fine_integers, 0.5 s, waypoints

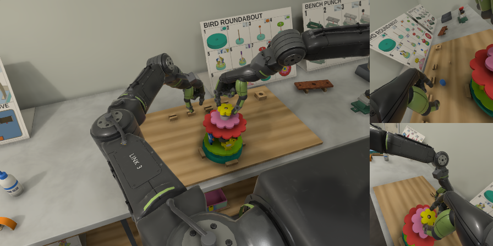R 449 -7 190, -13 24 -96, 86 50 1, 23, tips 15 20 124, 15 71 126, 7 43 68, -10 41 60, -21 40 54. L 609 26 82, -15 -9 -99, -50 86 0, 21, tips 15 -21 125, 15 -72 126, 6 -43 74, -10 -41 66, -22 -39 60. Base. Camera -38 265 641, 70 -21 -68, -32 -95 -4
44934,-688,19040,-14433,-25150,-2109,2276,1547,1966,12407,1505,7137,12557,656,4346,6808,-968,4105,6022,-2128,4027,5442,60920,2600,8177,7735,-28734,695,2133,1497,-2147,12453,1534,-7237,12574,606,-4323,7434,-981,-4063,6562,-2172,-3915,5980,0,0,0

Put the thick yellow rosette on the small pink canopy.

44994,-556,17818,-14472,-25220,-2105,992,1582,2383,12353,1587,6739,12433,653,4350,6868,-979,4124,6009,-2093,4025,5429,60916,2619,8195,7736,-28735,697,2110,1513,-2138,12469,1523,-7222,12574,598,-4337,7460,-983,-4073,6523,-2141,-3936,5943,7,5,0
